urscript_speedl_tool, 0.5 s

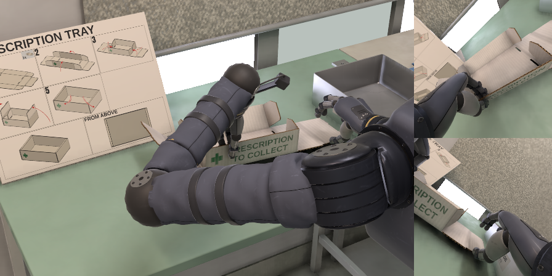R 267 823 1330, -32 74 59, -35 -67 65, 51, tips 15 14 124, 24 80 125, 6 80 125, -10 40 66, -22 39 60. L 38 818 1223, 6 99 -13, 41 -14 -90, 0, tips 15 -39 123, 23 -52 125, 7 -53 124, -10 -42 56, -22 -42 51. Base. Camera 882, -1 54 84, 100 1 0

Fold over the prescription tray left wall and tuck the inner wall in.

speedl(in_tool([-0.003, 0.009, 0.060, 0.00, 0.01, -0.01]), a=5) # right
rq_move(119) # right
set_thumb([0.000, 0.000, 0.000]) # right
set_index([0.000, 0.000, 0.000]) # right
set_middle([0.000, 0.000, 0.000]) # right
set_ring([0.000, 0.000, 0.000]) # right
set_little([0.000, 0.000, 0.000]) # right
speedl(in_tool([-0.022, -0.004, -0.022, -0.15, 0.01, 0.00]), a=5) # left
rq_move(255) # left
set_thumb([0.000, 0.000, 0.000]) # left
set_index([0.000, 0.000, 0.000]) # left
set_middle([0.000, 0.000, 0.000]) # left
set_ring([0.000, 0.000, 0.000]) # left
set_little([0.000, 0.000, 0.000]) # left
set_base([0.000, 0.000, 0.000])
